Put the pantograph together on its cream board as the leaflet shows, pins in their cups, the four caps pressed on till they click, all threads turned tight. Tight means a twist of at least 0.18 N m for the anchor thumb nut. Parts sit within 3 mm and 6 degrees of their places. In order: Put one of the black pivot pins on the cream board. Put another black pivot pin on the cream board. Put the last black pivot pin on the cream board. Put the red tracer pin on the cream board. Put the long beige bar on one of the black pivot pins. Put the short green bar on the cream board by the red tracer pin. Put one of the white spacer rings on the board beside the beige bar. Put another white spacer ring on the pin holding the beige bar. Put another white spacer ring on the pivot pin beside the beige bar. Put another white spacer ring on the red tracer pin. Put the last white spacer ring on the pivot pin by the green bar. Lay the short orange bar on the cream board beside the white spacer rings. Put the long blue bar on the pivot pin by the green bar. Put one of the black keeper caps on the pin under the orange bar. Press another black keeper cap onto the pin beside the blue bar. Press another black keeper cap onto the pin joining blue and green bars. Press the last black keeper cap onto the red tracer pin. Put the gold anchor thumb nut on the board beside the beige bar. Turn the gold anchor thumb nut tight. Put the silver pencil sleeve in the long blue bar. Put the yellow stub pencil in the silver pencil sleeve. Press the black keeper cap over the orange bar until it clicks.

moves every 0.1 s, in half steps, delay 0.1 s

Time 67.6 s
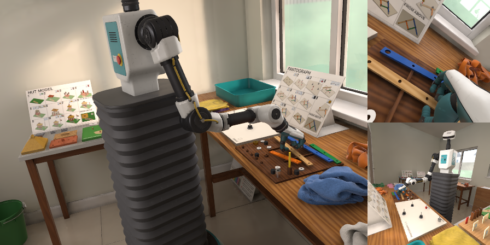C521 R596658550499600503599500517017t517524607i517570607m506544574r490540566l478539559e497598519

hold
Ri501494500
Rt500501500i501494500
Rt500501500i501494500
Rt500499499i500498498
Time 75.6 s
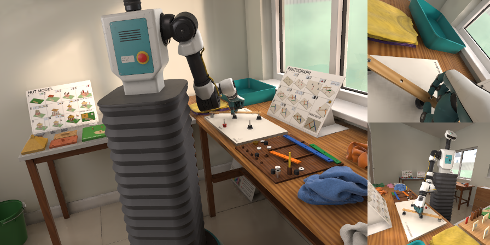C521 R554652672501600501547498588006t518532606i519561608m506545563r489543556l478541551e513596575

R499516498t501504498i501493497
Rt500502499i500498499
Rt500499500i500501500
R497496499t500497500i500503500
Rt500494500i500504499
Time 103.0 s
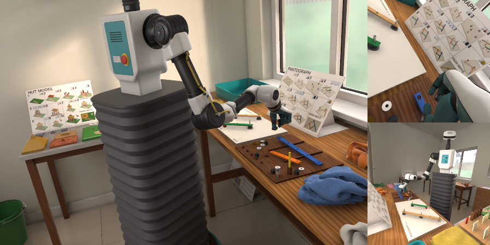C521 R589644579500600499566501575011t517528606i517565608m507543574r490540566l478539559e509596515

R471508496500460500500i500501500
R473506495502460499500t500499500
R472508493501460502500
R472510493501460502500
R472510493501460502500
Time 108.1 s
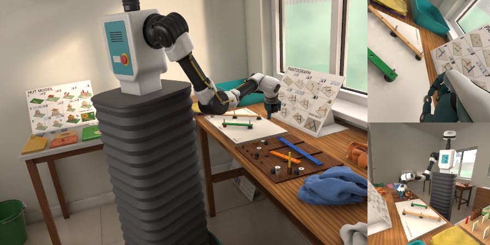C521 R589641612500600500531500595007t518531607i518560608m507544566r490542558l478541553e517592545

Rm500500502l501500502
Ri501496499r500499502
hold
R497498499
hold
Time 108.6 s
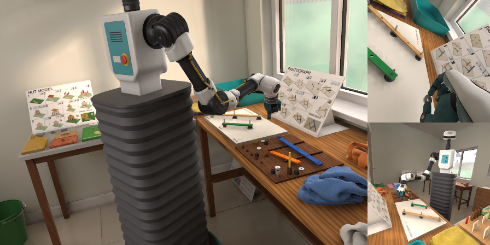C521 R589641612500600500531500595006t517531607i518561609m507544567r490541560l479541554e517592545

hold
R497496499
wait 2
B500500506
B500500517
B500500530
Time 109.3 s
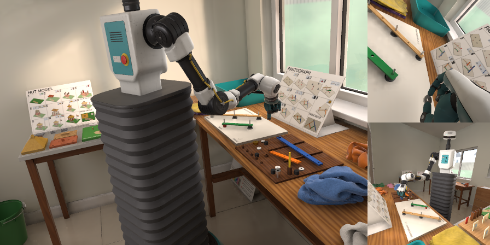C521 R588642612500600500530500595006t517531607i518561609m507544567r490541560l479541554e517592545

B500500543
B500500554
B500500563
B500500570
B500500576
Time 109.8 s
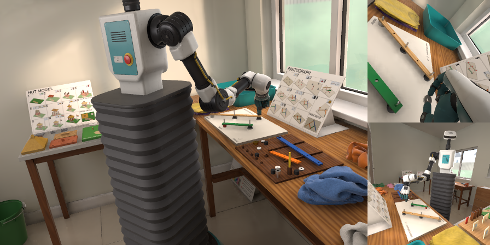C521 R578642634500600500514500599006t517531607i518561609m507544567r490541560l479541554e518592556

B500500580
B500500582
B500500580
B500500577
B500500572
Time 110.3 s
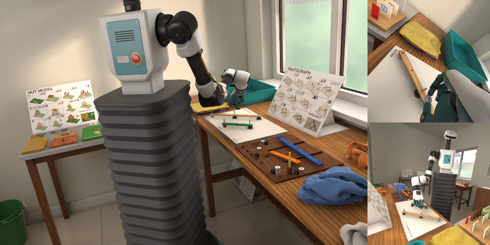C521 R549642669500600500483500599006t517531607i518561609m507544567r490541560l479541554e516592579

B500500564
B500500555
B500500545
B500500534
B500500521
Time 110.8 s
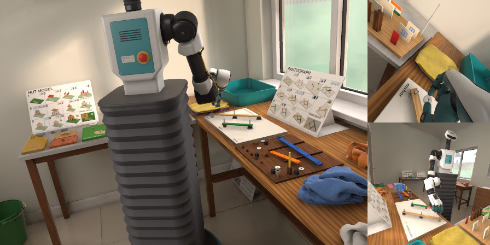C521 R526642686500600500465500594006t517531607i518561609m507544567r490541560l479541554e512592589

B500500509
hold
hold
R499498498
R500504496496500495500
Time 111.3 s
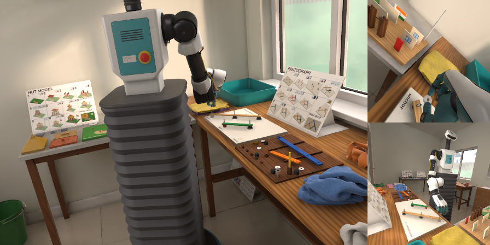C521 R521642689500600500461500592006t517531607i518561609m507544567r490541560l479541554e510592591

R503510492494500492500
R501514493495500494500
R499516494
R498518496
R499516498499500498500
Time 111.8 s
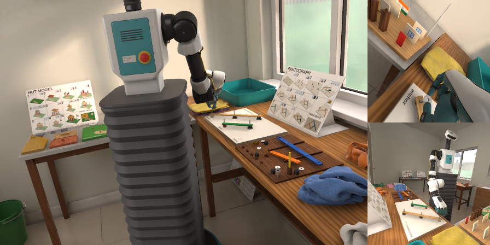C521 R522645688504600497461504592006t517531607i518561609m507544567r490541560l479541554e509592592

R497514499
R497510499
R497508499
R499504498
R499502498
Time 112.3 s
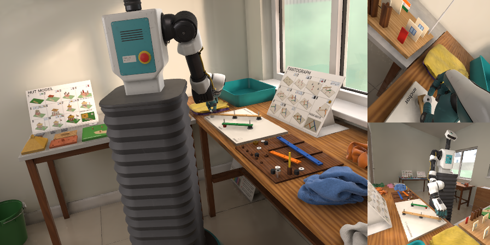C521 R522649688504600497461505592006t517531607i518561609m507544567r490541560l479541554e509592593

hold
hold
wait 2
Rt500501499i500496497
R497496499
hold
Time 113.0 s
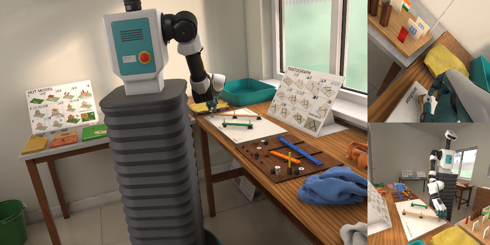C521 R522649688504600497461505592006t517531607i518561608m507544567r490541560l479541554e509592593

hold
R497504499
R497512499
R497514499
R499510498
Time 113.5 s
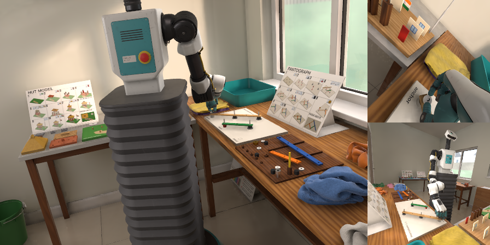C521 R522651688504600497461505592007t518531607i518561608m507544567r490541560l479541554e509592593

hold
hold
hold
Rt500501499i501497499
R497494499i500499500
Rt500499500i500501500
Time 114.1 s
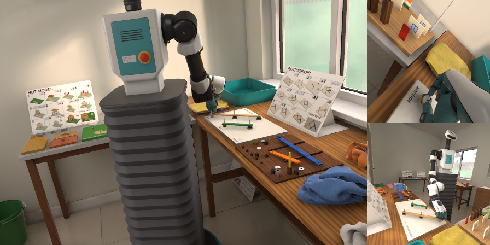C521 R522652688504600497461505592007t518531607i518561608m507544567r490541560l479541554e509592593

Rt500496501i500503500
R496494497t499494501i499505499
R498488496t499496500i499505500m500500502r500500501l500499501
R500472496500496500500t499496499i499506500m500500504r500500502
R504456489500492500500t500498499m500500505l500500503
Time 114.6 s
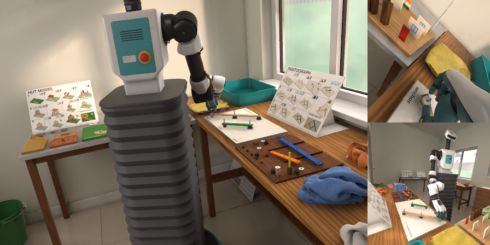C521 R522650688504600497461505592015t517525607i517567608m507544569r490541561l479540555e509592592

R518456467501482502500r500500502
R530470442501472502500m499500503r499500502l500500502
R541484423501462502500l500500502
R542492420501458502500r500500502
R541496423501458502500l500499501
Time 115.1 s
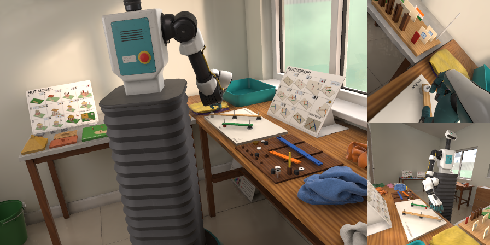C521 R528644677504600498444504583018t517524607i517569608m506544574r490541564l478540558e517593585

R539496428499458503500
R536498432499458503500r500499501
R536498432499458503500l501500501
R535498435499458503500r500499501
R537496434499460503500
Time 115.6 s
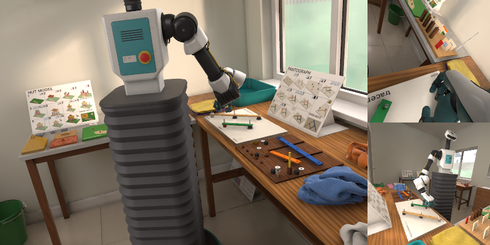C521 R538644659503600500417502556018t517524607i517569608m506544574r490540566l479539560e536589572

R535496435499458503500
R535498433498458501500
R535498435498458501500
R537498434498460501500
R539496433499460503500
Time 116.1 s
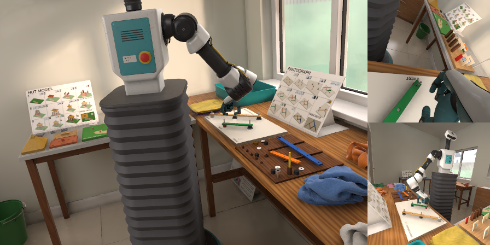C521 R547644643502600501403502525018t517524607i517569608m506544574r490540566l479539560e547583566

R539498428499460503500
R540498426499458503500
R541498423498460501500
R539496428498464501500
R533496438498472501500
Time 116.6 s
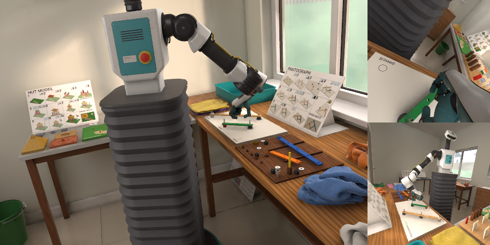C521 R557644626500600501400500492018t517524607i517569608m506544574r490540566l479539560e555576559

R520496462498482501500
R508498483
hold
hold
hold
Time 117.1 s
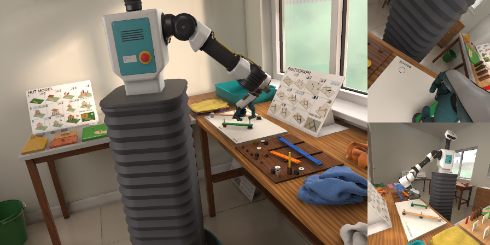C521 R560644621500600500401500484018t517524607i517569608m506544574r490540566l479539560e557574557

hold
hold
R499498503
hold
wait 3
B500500491
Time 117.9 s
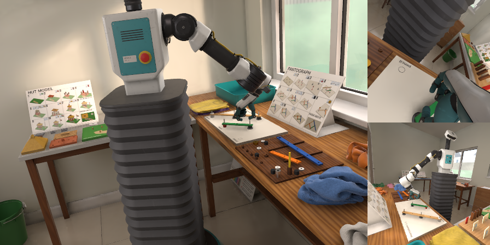C521 R560644621500600500401500484018t517524607i517569608m506544574r490540566l479539560e557574558

B500500474
B500500456
B500500442
B500500436
B500500435
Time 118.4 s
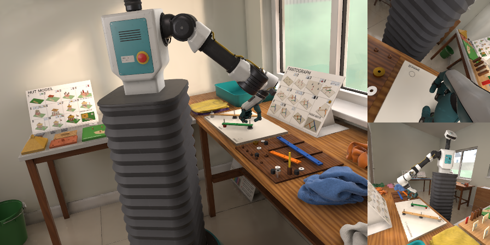C521 R567644606500600500400500498018t517524607i517569608m506544574r490540566l479539560e555574541

B500500441
B500500455
B500500473
hold
hold
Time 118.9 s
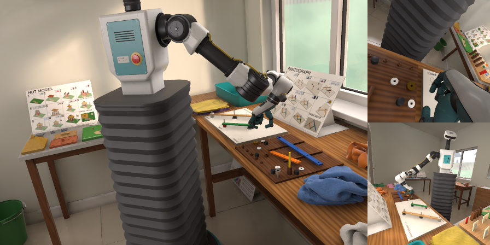C521 R573644587500600500401500514018t517524607i517569608m506544574r490540566l479539560e552574527

hold
hold
hold
R498520496
R498542492
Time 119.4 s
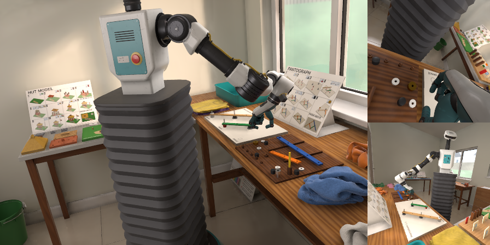C521 R573644587500600500401500514018t517524607i517569608m506544574r490540566l479539560e552574527

R498562490
R498562492
R497554495
R498542496t501505500i501495500
R497524499
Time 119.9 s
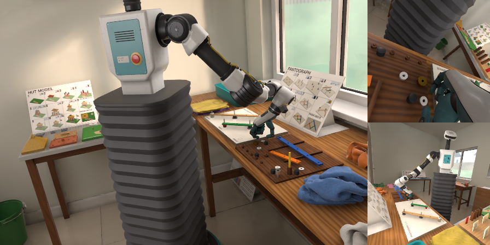C521 R573658585499600500401499514018t517524607i517569608m506544574r490540566l479539560e546581534

R498510501i500495500
Rt500502500i500495500
Ri500495500
Rt500502500
Rt500503500i501495500
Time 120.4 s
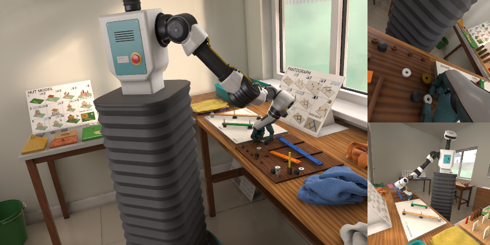C521 R573660585500600500401500514009t518529607i518563608m506544574r490540566l479539560e545582535

Rt500504500i501495500
R499496498t500500499i500499499l500500499
Rt500502498i500497498m500500498r500501498l500500497
Rt500503498m500500497r500500497
R498498501t500504499i500496499
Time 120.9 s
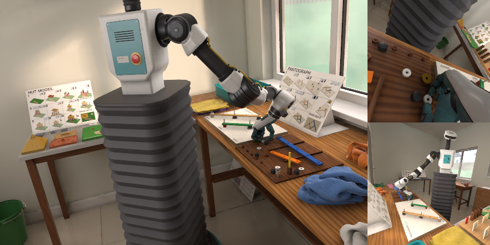C521 R573660585500600500401500514007t518531606i518561607m506544573r490540565l479539558e546582535

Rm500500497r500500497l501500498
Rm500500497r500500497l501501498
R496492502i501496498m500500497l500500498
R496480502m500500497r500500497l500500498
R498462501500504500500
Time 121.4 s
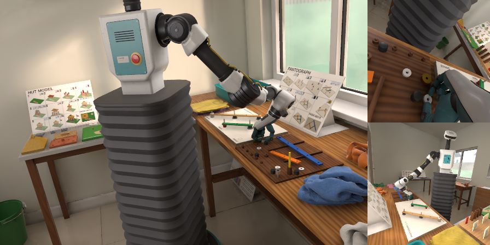C521 R573660585500600500401500514006t518531607i518561608m506544568r490540561l479540555e546582535

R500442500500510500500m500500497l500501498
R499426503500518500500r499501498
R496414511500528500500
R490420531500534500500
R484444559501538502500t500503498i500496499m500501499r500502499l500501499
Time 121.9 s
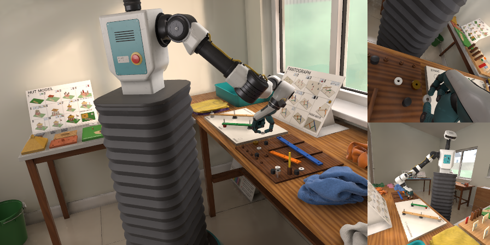C521 R573645586501600500404501527003t518533606i519558606m506544565r490541558l479541553e554570522

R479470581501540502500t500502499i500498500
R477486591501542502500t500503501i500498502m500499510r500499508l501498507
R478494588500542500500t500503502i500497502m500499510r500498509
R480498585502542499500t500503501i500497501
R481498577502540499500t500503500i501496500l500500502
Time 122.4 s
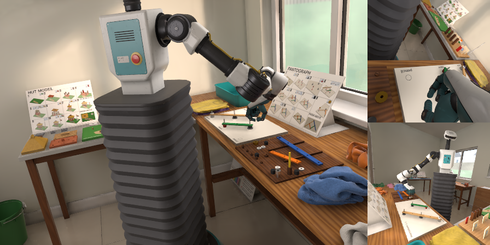C521 R569640602499600499416500554000t518536606i519555608m506543572r490540564l479539558e551575526

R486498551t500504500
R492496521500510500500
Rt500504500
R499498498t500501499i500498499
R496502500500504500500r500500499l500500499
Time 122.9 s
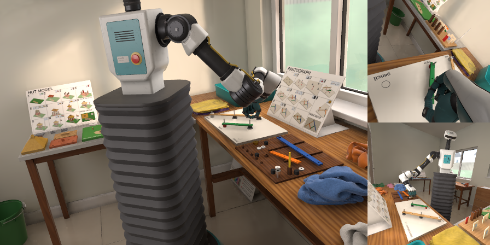C521 R567640613499600500427500568000t518541607i520552608m506544574r490540566l479539560e547580531

R490510498500516500500t500494501i499504500
R487518495500528500500t499488500i498513500r501500500l501500500
R486520493500536500500t499486500i498515499r500500501l500500501
R488520494502538499500t500490499i498513499
R488518494501536497500t500494500i499507500
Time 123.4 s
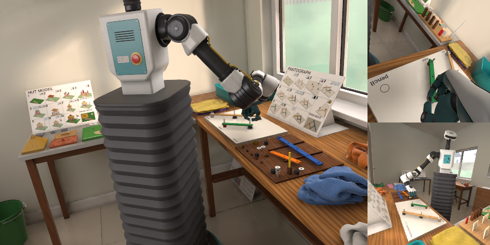C521 R565643612499600500438500579008t517530607i518563608m506544574r491540566l479539559e545581527

R488520494501536497500
R487522495499536498500
R487520495500532500500
R490512498
hold
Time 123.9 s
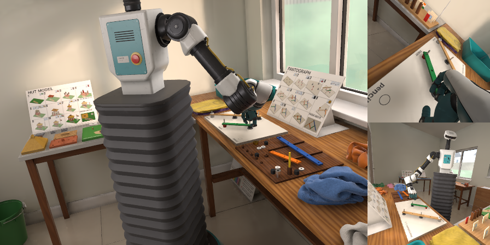C521 R563648611500600500464500593017t517524607i517570608m506544574r490540566l478539560e539583520

hold
hold
B500500497
B500500486
B500500470
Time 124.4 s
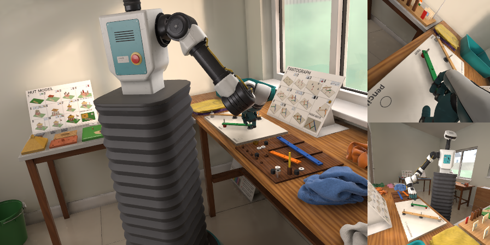C521 R563649610500600500467500594017t517524607i517570608m506544574r490540566l478539560e537583519

B500500453
B500500440
B500500432
B500500432
B500500436
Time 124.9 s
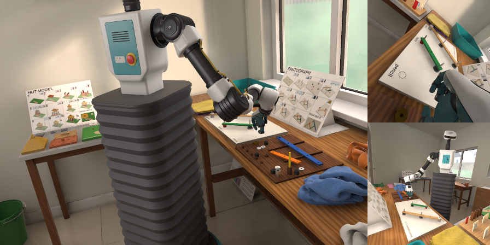C521 R571649585500600500488500599017t517524607i517570608m506544574r490540566l478539560e526583501

B500500446
B500500462
B500500481
hold
hold
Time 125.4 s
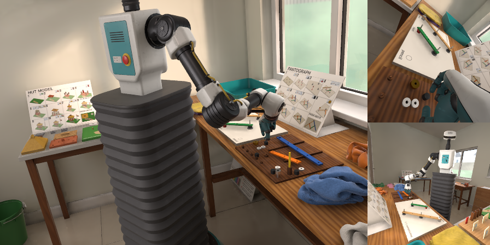C521 R573649570500600500500500600017t517524607i517570608m506544574r490540566l478539560e519583493

R494514501 B500500500
R488530499
R486544498500502500500
R488544499
R493538499
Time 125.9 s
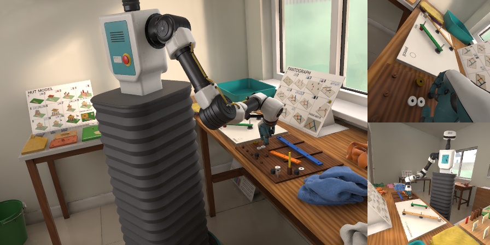C521 R571655570500600500500500600017t517524607i517570608m506544574r490540566l478539560e516585494

R496530502t501505500i501495500
R498520501
R498510501i500495500
R500502500497500499500i500495500
Ri500495500
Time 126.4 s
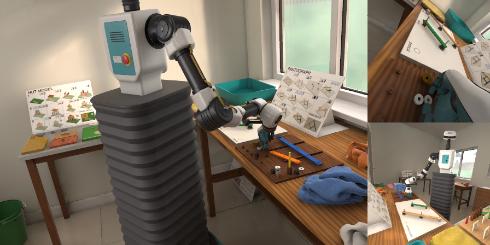C521 R571660570500600501500499600010t518529607i518565608m506543574r490540566l478539560e514588498

Rt500502500i501495500
R499500498t500503500i501495500
Rt499502499i500499499
Rt500501498i500497498r500500499l501500499
R498500501t500502498i500496497m500500497r500500497l501500497
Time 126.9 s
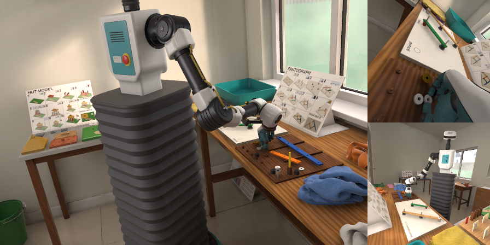C521 R571660570500600500500500600007t518530607i518561608m506544574r490540566l478539560e514588498

Ri501496498
Rt500503499i501495498m500500497r500500497l501500497
Rm500500497r500500497l501500497
Rm500500497
Rm500500497r500500497l500500498
